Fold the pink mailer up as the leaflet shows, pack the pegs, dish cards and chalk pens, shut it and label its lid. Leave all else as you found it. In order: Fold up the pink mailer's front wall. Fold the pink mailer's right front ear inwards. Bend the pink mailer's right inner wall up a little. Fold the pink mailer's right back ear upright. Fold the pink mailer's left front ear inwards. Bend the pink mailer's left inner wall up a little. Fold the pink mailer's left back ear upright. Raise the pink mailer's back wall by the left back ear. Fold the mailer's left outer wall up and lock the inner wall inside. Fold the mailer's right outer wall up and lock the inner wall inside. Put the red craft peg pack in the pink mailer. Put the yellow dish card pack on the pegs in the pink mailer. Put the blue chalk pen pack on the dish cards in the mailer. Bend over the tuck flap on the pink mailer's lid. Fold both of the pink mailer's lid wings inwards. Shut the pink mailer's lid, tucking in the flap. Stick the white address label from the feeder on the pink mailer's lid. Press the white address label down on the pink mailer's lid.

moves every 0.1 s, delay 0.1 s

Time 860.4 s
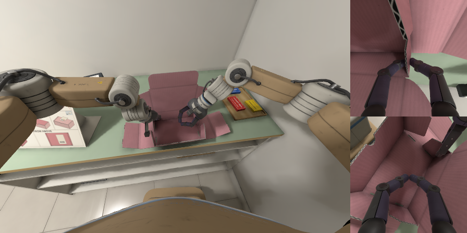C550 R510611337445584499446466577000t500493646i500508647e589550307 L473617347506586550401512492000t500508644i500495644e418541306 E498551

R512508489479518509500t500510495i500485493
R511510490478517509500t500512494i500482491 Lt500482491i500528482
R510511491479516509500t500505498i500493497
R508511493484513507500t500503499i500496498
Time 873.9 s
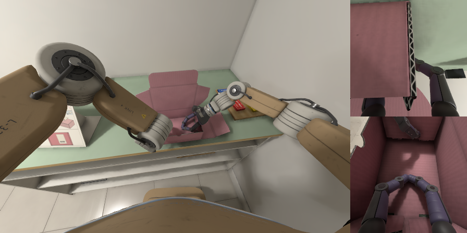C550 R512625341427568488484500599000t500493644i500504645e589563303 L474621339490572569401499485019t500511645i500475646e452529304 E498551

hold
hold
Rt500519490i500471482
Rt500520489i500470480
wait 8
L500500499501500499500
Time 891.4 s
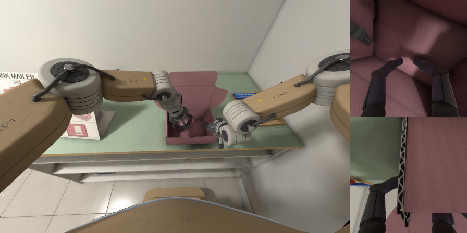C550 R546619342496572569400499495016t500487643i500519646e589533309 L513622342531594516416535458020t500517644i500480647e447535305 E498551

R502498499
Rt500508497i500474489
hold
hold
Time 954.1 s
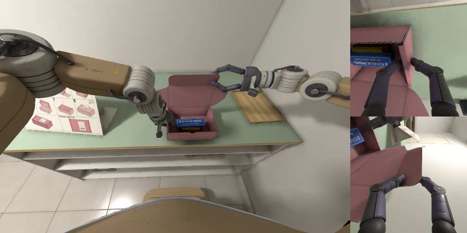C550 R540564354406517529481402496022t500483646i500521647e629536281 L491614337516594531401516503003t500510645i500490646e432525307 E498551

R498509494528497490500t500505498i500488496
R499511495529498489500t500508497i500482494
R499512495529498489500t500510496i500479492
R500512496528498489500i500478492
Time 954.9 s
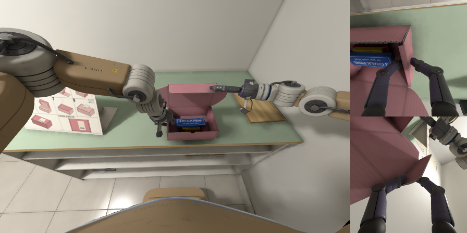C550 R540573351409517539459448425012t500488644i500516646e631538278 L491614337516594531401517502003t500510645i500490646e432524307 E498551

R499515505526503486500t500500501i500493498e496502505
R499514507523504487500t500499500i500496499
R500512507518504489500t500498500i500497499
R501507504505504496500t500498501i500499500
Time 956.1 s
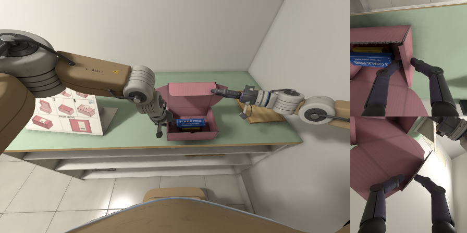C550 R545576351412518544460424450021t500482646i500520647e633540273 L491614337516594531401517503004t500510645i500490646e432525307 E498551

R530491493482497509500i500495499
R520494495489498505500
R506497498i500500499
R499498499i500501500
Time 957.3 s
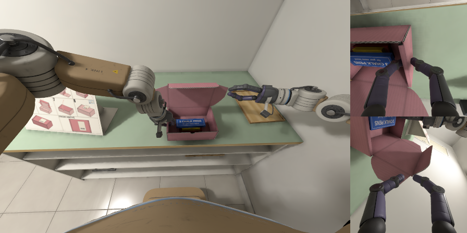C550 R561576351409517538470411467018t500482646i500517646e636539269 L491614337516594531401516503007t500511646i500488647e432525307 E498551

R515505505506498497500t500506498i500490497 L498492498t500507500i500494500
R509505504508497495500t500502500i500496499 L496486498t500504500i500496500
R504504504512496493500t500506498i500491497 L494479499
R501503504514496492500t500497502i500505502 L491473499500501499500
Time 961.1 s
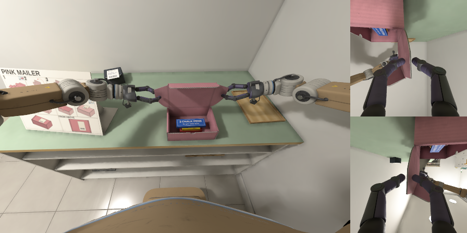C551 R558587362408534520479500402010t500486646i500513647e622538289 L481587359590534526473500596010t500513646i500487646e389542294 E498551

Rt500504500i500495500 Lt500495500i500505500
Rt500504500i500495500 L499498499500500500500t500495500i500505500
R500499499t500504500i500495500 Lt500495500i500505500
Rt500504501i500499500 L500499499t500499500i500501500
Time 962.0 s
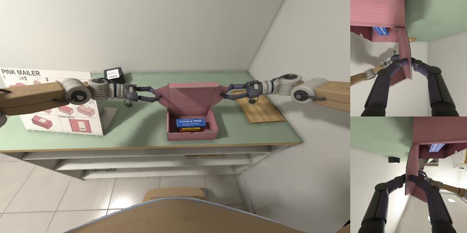C551 R557587362408534519479500402000t500492645i500506646e621538289 L482587359591534525473500596000t500506646i500493646e389542294 E498551

Ri500469480 Le500515498
Le501519498
Le502521497
Le504522497
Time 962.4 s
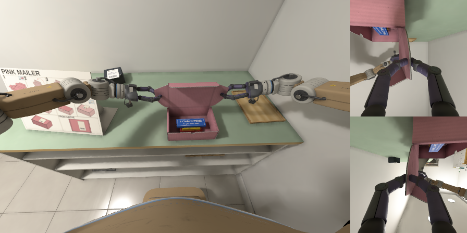C551 R558587362408534519479500402000t500493645i500506646e621538289 L482587359591534525473500596000t500506645i500493646e389550292 E498551

Le506521498
Le508520499
Le510519500
Le512519500
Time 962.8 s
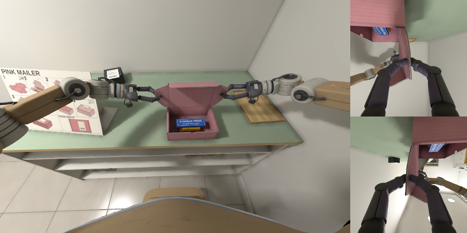C551 R557587362408534519479500402000t500493645i500506646e621538289 L482587359590534525473500596000t500506645i500493646e390557291 E498551

Le514519501
Le516519502
Le517517502
R500498497501506500500 L499499496500495500500
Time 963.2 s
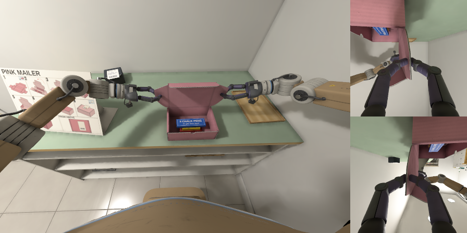C550 R557587362408534519479500402000t500493645i500506646e621538290 L482587359591534525473500596000t500506645i500493646e395565291 E498551

R499498493501514500500 L500499493500487500500
R499498488500519500500e524496472 L501499489500481500500
R498498488500521500500 L502499488500479500500
R497498489500521500500 L504499489500479500500
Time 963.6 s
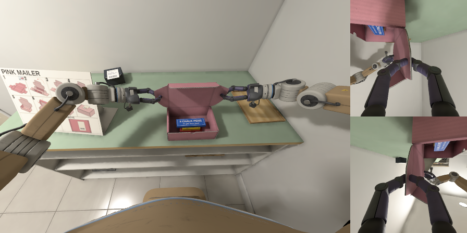C550 R557587360414534538459500409000t500492645i500506646e630536279 L482588357583535543454500589000t500506645i500493646e394578281 E498551

R495498488500520500500 L505499489500479499500
R494498488500520500500 L507498488501479499500
R493498488500520500500 L508498487501479499500
R490499487501520500500 L510498487501480498500
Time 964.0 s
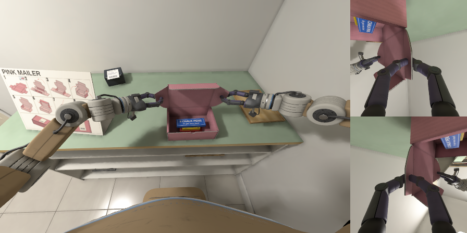C550 R556587356427534560436500423000t500492645i500506645e634536272 L483588354568535564432499573000t500507646i500493645e395584276 E498551

R487499487502519501500 L514497488502481498500
R485499487502517502500i500470482 L516497488502482498500
R483499488502514502500 L517498489502485498500e549528480
R483500490501511501500 L516500489502488498500e551521485
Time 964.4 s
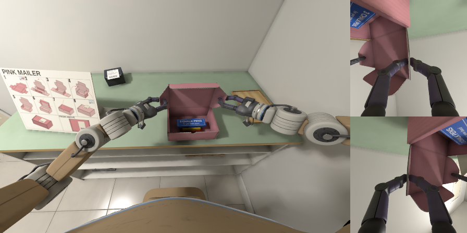C550 R552587352449532580416500446000t500493645i500506646e633542273 L488587350546532583413499549000t500506645i500493645e413599266 E498551

R483502490501508501500 L515503489501491499500e543511492
R483505488502505501500i500469480 L514506488502494499500
R487509486503502502500 L510509486503496498500
R493512485504500502500 L505512485504498498500
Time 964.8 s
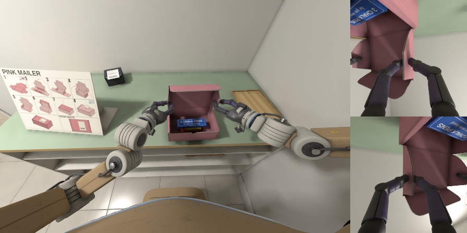C550 R547588348458530586410500456000t500494644i500507647e629547278 L493589346538530588408500540000t500505644i500492646e425602263 E498551

R497514486505500502500t500518490i500467478 L503514485505499498500
R497516487505500502500 L502516486504500498500t500481490i500533479
R498518488504499501500 L501519488503500499500
R498518489504499501500 L501519489503501499500i500534478
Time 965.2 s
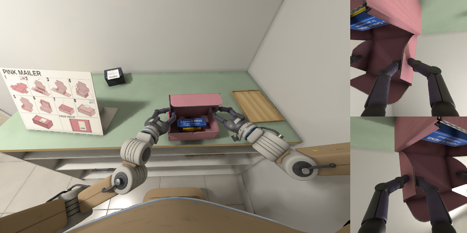C550 R546594343458524588410500457000t500495643i500507647e627559277 L494594341537523590407500538000t500504644i500492647e424605256 E498551

R498518489504499501500 L501518488503501498500
R498517489504499501500 L501517489503501498500
R497510493 L501510492
R497503496 L501504495
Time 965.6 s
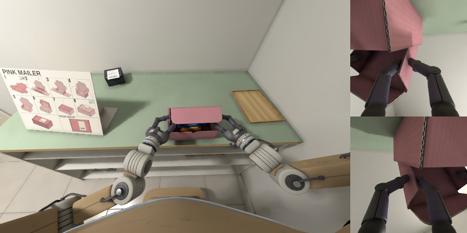C550 R547602338457518589410500457000t500495643i500507647e625567275 L494602337537518591407500538000t500504644i500493647e420606250 E498551

Rt500516492i500467477
hold
Rt500513494i500472483
Rt500505498i500489495
Rt500499500i500501500
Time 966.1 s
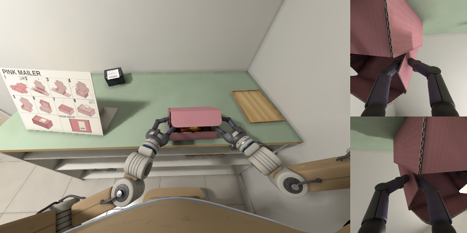C550 R547603338457518589410500457000t500494643i500507647e624568274 L494603336537518591407500538000t500504644i500492647e420606249 E498551

Rt500497500i500503500
Rt500495500i500504499
Rt500491501i500509499
Rt500489502i500507499 Lt500482490i500534476
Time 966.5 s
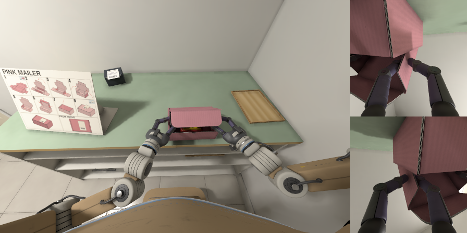C550 R547603338457518589410500456005t500490644i500511647e624568274 L494603336537518591407500538000t500504644i500492647e420606249 E498551

Rt500489502
R499499498t500492502i500501500
R501500491t500498501
R504501483t500505500e506505486
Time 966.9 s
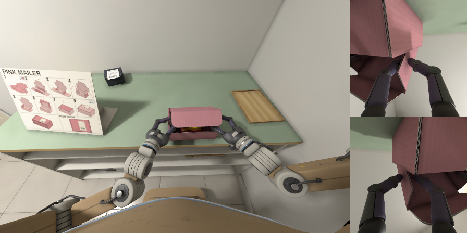C550 R546603337457518588410500456022t500478646i500517647e624568274 L494603336537518591408500538000t500504644i500492647e420606249 E498551

R508499480499496499500e515493482
R512496483498491498500 Lt500483491i500535475
R517493489496484497500
R521491492494479494500t500495500i500505500
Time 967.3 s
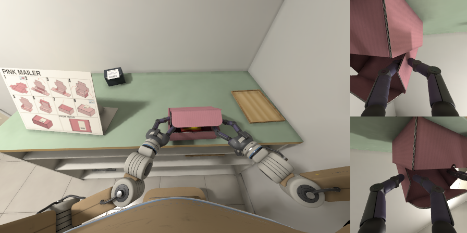C550 R550603330452520585413501451017t500483646i500516647e630564267 L494603336537518591408500538000t500504644i500492647e420606249 E498551

R522488494493476491500t500489500i500511499
R519484497493475488500i500511499
R513480499495475485500i500507500
R506475501498476482500
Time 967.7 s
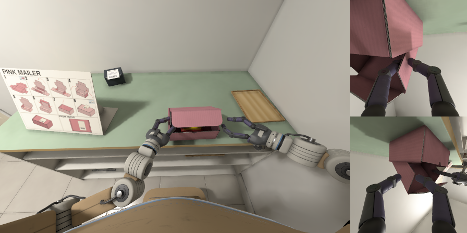C550 R558597327428536560438507422037t500473646i500526646e641540251 L494603336537518591408500538000t500504644i500492647e420606249 E498551

R500472503501476479500
R497470503502476478500
R492470502502477478500
R488473501502479480500
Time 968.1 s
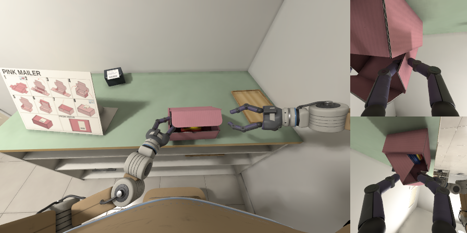C550 R558588327425555537469520407039t500472646i500528647e641536255 L494603336537518591408500538000t500504644i500492647e420606249 E498551

R480478501502483484500
R471483500502487487500 Lt500484492i500536474
R461490499501492492500
R453495499501496496500
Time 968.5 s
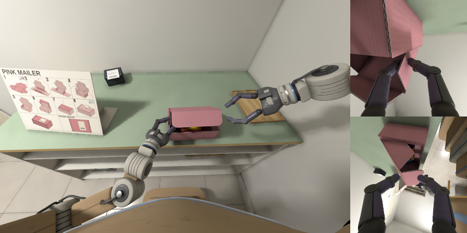C550 R551580327433571521499527404039t500472646i500528647e635528271 L494603336537518591408500538000t500504644i500492647e420606249 E498551

R450499499
R450500498
R456502499501500500500
R463504500503500500500
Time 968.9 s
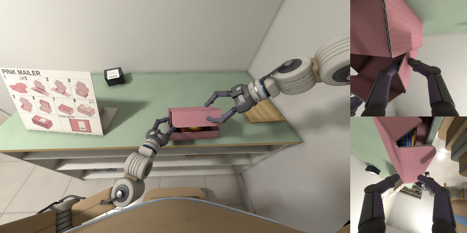C550 R527580327435574519503528404039t500472646i500528647e620524290 L494603336537518591408500538000t500505645i500492647e420606249 E498551

R475507502505500500500
R485508503506500501500
R493505502
Li500536473
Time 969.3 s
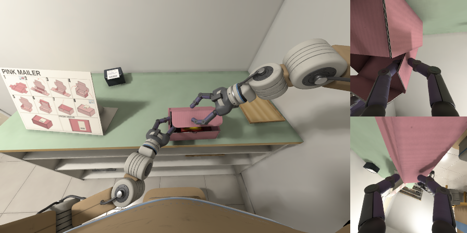C550 R518583329435572523504534406039t500472646i500528647e615527295 L494603336538518591408500538000t500505645i500492647e420606249 E498551

hold
hold
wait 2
R499500500 Lt500485493i500536472
hold
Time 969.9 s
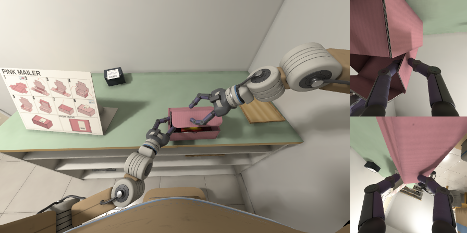C550 R518583329435572524503534406039t500472646i500528647e615527295 L494603336538518591408500538000t500505645i500492647e420606249 E498551

hold
Ri500499500
hold
R500499500 Lt500488494i500531479
Lt500495498i500513494
Lt500501500i500499500
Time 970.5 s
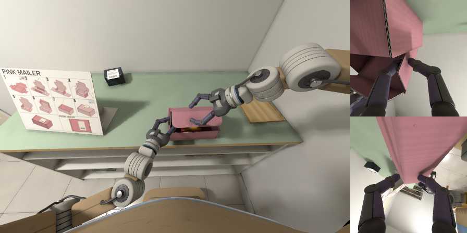C550 R518584329435572524503534406039t500472646i500528647e615527295 L494603336538518591408500538000t500505645i500492647e420606249 E498551

Lt500503500i500497500
Lt500505500i500496499
Lt500510501i500493499
Lt500510501i500494499
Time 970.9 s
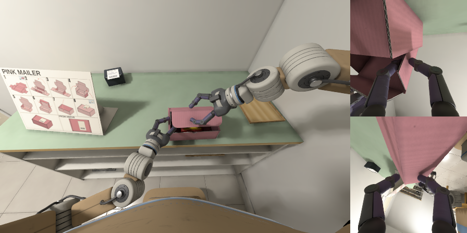C550 R518584329435572524503534406039t500472646i500528647e615527295 L494603336538518591408500538003t500508645i500489647e420606249 E498551

Ri500499500 Lt500506501i500497500
L499498498t500501500
L498499491
L497500483
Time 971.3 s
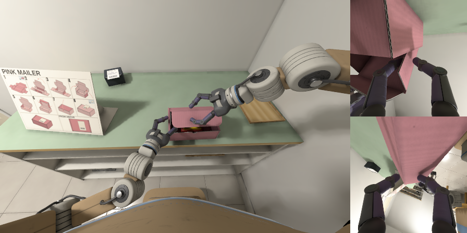C550 R518584329435572524503534406039t500472646i500527647e615527295 L494603336538518591408500538017t500517646i500484647e420606249 E498551

L493499481499503501500
L489498482498507501500
L484495486496513502500e448483515
L479491490494519504500i500502499
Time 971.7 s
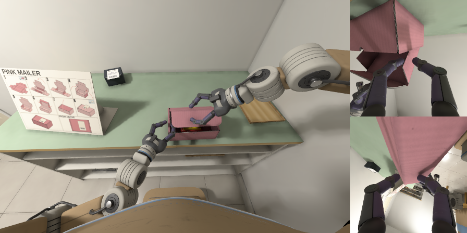C550 R518583329434572524503534406038t500472646i500527647e615527295 L492603328542520588410500543017t500516646i500482647e414605245 E498551

R498499499 L476489492493523505500i500502499
R499500499 L475489493492523505500t500505500i500496499
R501504501502500499500i500501500 L480488497486518508500i500495500
R502510503504500499500 L488485504481511511500
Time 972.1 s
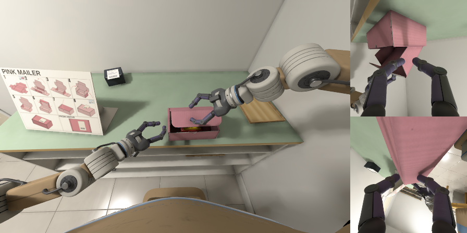C550 R518584329435572524503534406038t500472646i500527647e616527295 L484599324565531570427499568017t500517646i500483646e383585259 E498551

R503513504507500500500 L490483510480507512500
R503514504509500501500 L490482511480505513500
R501515500512500501500 L490482511480505514500
R501516495515500501500 L491481512480505514500
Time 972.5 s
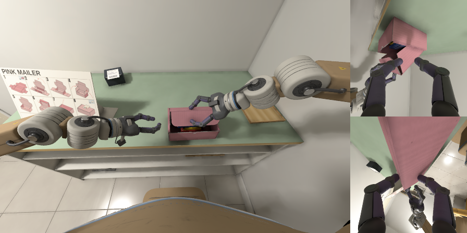C550 R519590332435569531504544410040t500471646i500528647e617533294 L479593327564560547436509576025t500521646i500479647e380551285 E498551

R501516492516500501500 L493481510479505513500
R501516491515500501500t500502500i500496500 L494481509480505513500
R501516491514500500500t500506499i500491498 L496486505487503508500
R501515491511501500500t500510498i500486497 L499493501
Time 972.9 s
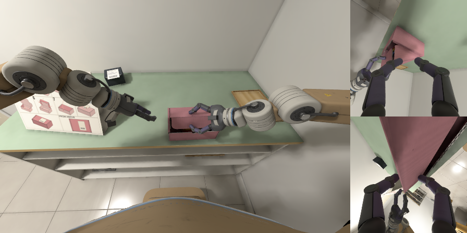C550 R519596329434561544504561421041t500471646i500529647e620542291 L475587331555579526438518577025t500521646i500479647e388539294 E498551

R500510491502501500500t500509498i500488497
R500504491492500500500t500507498i500493498 L500498499500500501500
R500502491488500500500t500505499i500499500
R501504492487500499500
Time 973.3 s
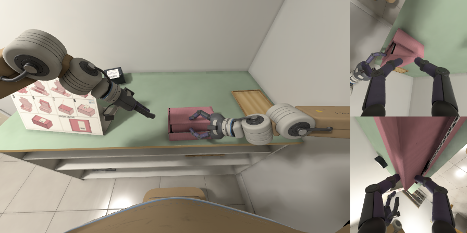C550 R519600326434559546503564423030t500474646i500521645e621547289 L475586331553582522438520576025t500521646i500479647e390536295 E498551

R500506494489500499500t500502500 L500499499
R500508495492500500500t500496501i500507502
R500509496494500500500i500506501
R500509497496500500500t500496501i500505501e496499503
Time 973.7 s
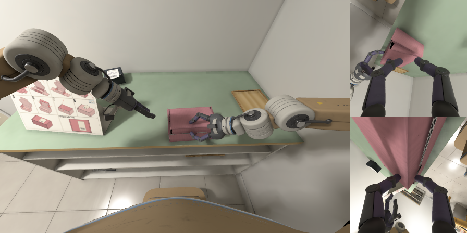C550 R519603323434566536503551414032t500474646i500522646e619544291 L475586331553582522438520576025t500521646i500479647e390536295 E498551

R500509498498500499500t500498500e497500503
R500509498498500499500
R499509498
R500507498499500500500
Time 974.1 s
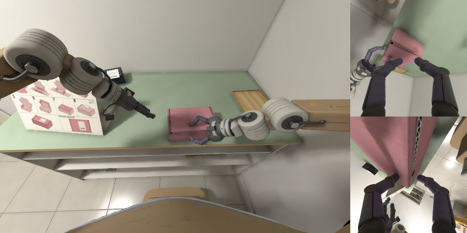C550 R519608322435568533504546411040t500471646i500527647e618546292 L475586331553582522438520576025t500521646i500479647e390536295 E498551

R500504499
R501501499t500501500
R508492502
R517482505t500502500
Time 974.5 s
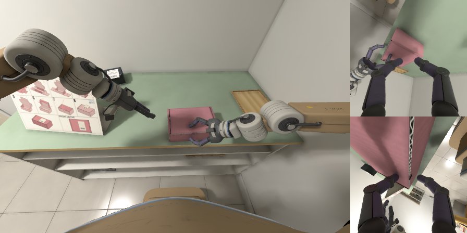C550 R520610322435569533504546411040t500470646i500527647e620545291 L475586331553582522438520576025t500521646i500479647e390536295 E498551

R522476506
R522475507
R522476507
R520477506
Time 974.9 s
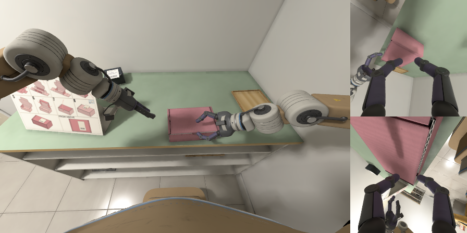C550 R529600325435568533503546411039t500472646i500527647e627538284 L475586331553582522438520576025t500521646i500479647e390536295 E498551

R512485504
R504494501
hold
hold
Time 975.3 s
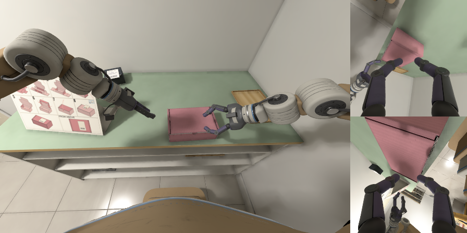C550 R534595327435569533503546411039t500472646i500527647e629536281 L475586331553582522438520576025t500521646i500479647e390536295 E498551

R503494509496508506500t500505500i500495500
R506489519492516513500
R509488523491519516500t500505500i500495500
R510489523491519515500t500503499i500496499
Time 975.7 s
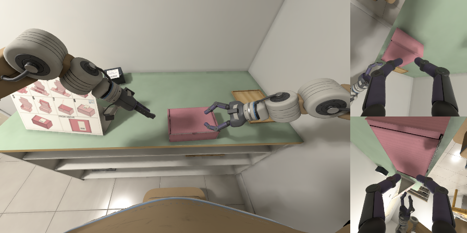C550 R535593333432563538484538409030t500476646i500523647e631538278 L475586331553582522438520576025t500521646i500479647e390536295 E498551

R510489523491519516500t500510497i500485495
R511489524492519516500t500504499i500494498
R513490522492518516500t500509498i500487496
R515490522492518517500t500496502i500507503
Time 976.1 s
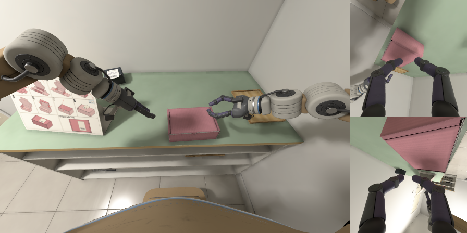C550 R540589343431554548456521413014t500483644i500513644e632540276 L475586331553582522438520576025t500521646i500479647e390536295 E498551

R516491523492518517500
R517492523491517518500i500509503e501504497
R519493523491517518500e501504497
R520493523492517518500e501503498
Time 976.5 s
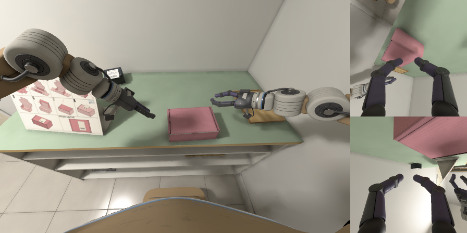C550 R547585353432543559432494427022t500480646i500519646e634542273 L475586331553582522438520576025t500521646i500479647e390536295 E498551

R521494522492516518500e500505499
R523495521492516519500
R524497519493516519500
R526497519493516519500
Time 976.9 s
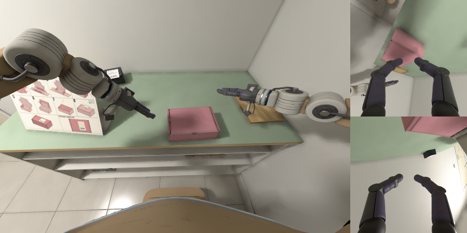C550 R558583365439532572422461451024t500479646i500520647e634545271 L475586331553582522438520576025t500521646i500479647e390536295 E498551

R527498518492515519500
R528500517492516519500
R530501516493516519500
R531502515493515519500
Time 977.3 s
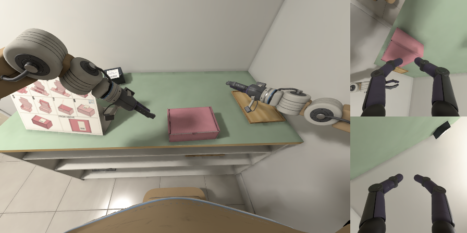C550 R571583373448525582429435475024t500479646i500520647e635547269 L475586331553582522438520576025t500521646i500479647e390536295 E498551

R533503513493515520500
R535506511494516520500
R536507508494516519500
R537508506494515520500
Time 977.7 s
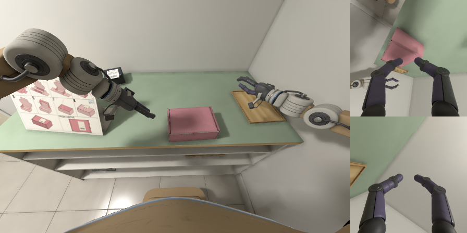C550 R586585380461520590448414497024t500479646i500520647e635550268 L475586331553582522438520576025t500521646i500479647e390536295 E498551

R540510504494516520500e500504498
R537511502495514518500e500502498
R524506500497509511500
R507502499499504504500
